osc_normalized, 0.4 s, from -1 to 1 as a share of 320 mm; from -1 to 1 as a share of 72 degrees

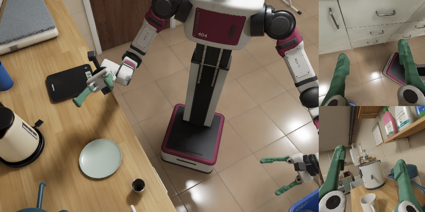R 556 -293 1297, 83 22 51, 48 -73 -48, 100. L 526 308 1008, 27 -70 -66, -70 -61 37, 100. Camera 939 25 1908, -53 -16 -83, -29 96 0

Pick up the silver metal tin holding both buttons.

[0.181, 0.054, -0.463, -0.171, 0.391, -0.107, -1.00, 0.001, 0.000, -0.001, 0.000, 0.000, 0.000, -1.00]
